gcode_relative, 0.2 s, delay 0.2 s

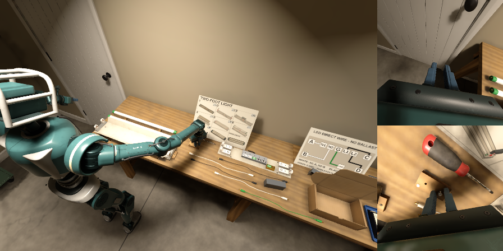R 527 -551 32, -1 0 -100, 72 -70 -1, 20. L 474 476 146, 75 12 -65, 16 -99 1, 19. Base. Camera -146 -749 1050, 61 24 -76, 38 -92 1

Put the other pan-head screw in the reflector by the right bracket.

T1 G91 G1 X0.0 Y0.0 Z0.0 A0.0 B0.0 C0.0 S0.0
